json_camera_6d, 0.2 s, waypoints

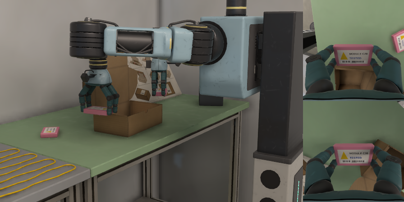R 32 -44 1716, 1 98 21, -8 21 -97, 83, tips 18 -49 131, 19 50 131, -19 50 132, -19 -49 132. L -175 25 1389, -1 98 19, -90 -9 42, 83, tips 18 49 131, 19 -50 132, -19 -50 132, -19 50 132. Base. Camera 417, 0 -98 -20
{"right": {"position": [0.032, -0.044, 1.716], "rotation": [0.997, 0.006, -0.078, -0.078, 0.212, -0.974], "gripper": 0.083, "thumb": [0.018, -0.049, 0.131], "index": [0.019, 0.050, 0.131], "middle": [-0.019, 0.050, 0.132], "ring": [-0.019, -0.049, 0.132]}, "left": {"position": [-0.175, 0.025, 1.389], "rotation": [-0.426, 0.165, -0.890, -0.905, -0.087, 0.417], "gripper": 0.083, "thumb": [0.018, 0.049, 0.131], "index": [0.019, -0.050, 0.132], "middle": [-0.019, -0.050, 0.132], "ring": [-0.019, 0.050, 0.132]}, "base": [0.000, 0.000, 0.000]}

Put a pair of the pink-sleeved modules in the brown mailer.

{"right": {"position": [0.000, -0.033, 1.673], "rotation": [0.930, -0.083, 0.358, 0.367, 0.188, -0.911], "gripper": 0.069, "thumb": [0.018, -0.023, 0.130], "index": [0.019, 0.008, 0.126], "middle": [-0.019, 0.008, 0.127], "ring": [-0.019, -0.009, 0.127]}, "left": {"position": [-0.151, 0.018, 1.435], "rotation": [-0.473, 0.172, -0.864, -0.881, -0.092, 0.464], "gripper": 0.068, "thumb": [0.018, 0.022, 0.129], "index": [0.019, -0.007, 0.126], "middle": [-0.019, -0.007, 0.126], "ring": [-0.019, 0.007, 0.126]}, "base": [0.000, 0.000, 0.000]}
